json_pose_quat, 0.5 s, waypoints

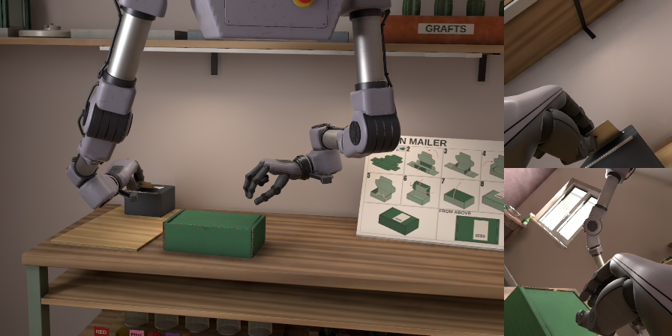R 242 -53 130, -1 65 -76, -11 76 64, 13, tips 15 33 124, 22 61 126, 5 61 125, -11 40 66, -27 37 59. L 548 211 114, 74 -42 -53, -46 26 -85, 0, tips 15 -41 123, 21 -52 125, 5 -52 124, -11 -40 61, -27 -38 56. Base. Camera -1328 380 495, 95 -26 -18, -26 -97 2
{"right": {"position": [0.242, -0.053, 0.130], "rotation": [0.014, -0.052, 0.937, 0.344], "gripper": 0.013, "thumb": [0.015, 0.033, 0.124], "index": [0.022, 0.061, 0.126], "middle": [0.005, 0.061, 0.125], "ring": [-0.011, 0.040, 0.066], "little": [-0.027, 0.037, 0.059]}, "left": {"position": [0.548, 0.211, 0.114], "rotation": [0.243, -0.441, 0.757, -0.418], "gripper": 0.000, "thumb": [0.015, -0.041, 0.123], "index": [0.021, -0.052, 0.125], "middle": [0.005, -0.052, 0.124], "ring": [-0.011, -0.040, 0.061], "little": [-0.027, -0.038, 0.056]}, "base": [0.000, 0.000, 0.000]}

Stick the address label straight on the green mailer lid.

{"right": {"position": [0.243, -0.052, 0.130], "thumb": [0.015, 0.034, 0.124], "index": [0.022, 0.060, 0.126], "middle": [0.005, 0.060, 0.125], "little": [-0.027, 0.037, 0.060]}, "left": {"position": [0.549, 0.211, 0.177], "rotation": [0.244, -0.441, 0.755, -0.419], "thumb": [0.016, -0.051, 0.119], "index": [0.020, -0.044, 0.122], "middle": [0.005, -0.047, 0.122], "ring": [-0.011, -0.041, 0.058], "little": [-0.027, -0.038, 0.053]}}
